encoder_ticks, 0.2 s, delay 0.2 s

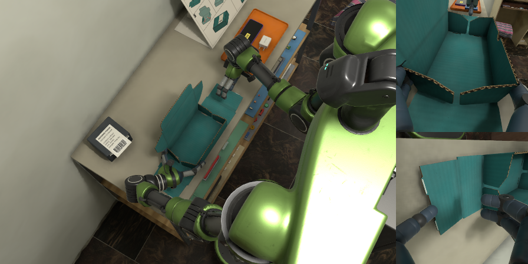R joints 19 0 89 -4 -87 -109, 442 -273 848, 1 58 -81, 1 81 58, 61, tips 0 -44 134, 12 34 134, -12 34 134. L joints 1 17 42 52 -110 -30, 441 16 839, 7 -91 -40, -100 -8 0, 126, tips 0 73 143, 12 -75 143, -12 -75 143. Torso joints 748. Base. Camera 83 360 2325, 23 -28 -93, -84 -54 -5
2266,2050,3058,2002,1053,813,61,0,-44,134,12,34,134,-12,34,134,2057,2237,2522,2642,796,1712,126,0,73,143,12,-75,143,-12,-75,143,748,0,0,2048

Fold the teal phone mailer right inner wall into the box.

2241,2039,3102,2017,1012,834,39,0,-22,130,12,34,134,-12,34,134,2049,2241,2511,2644,805,1715,116,0,32,149,12,-40,151,-12,-36,149,748,0,0,2048
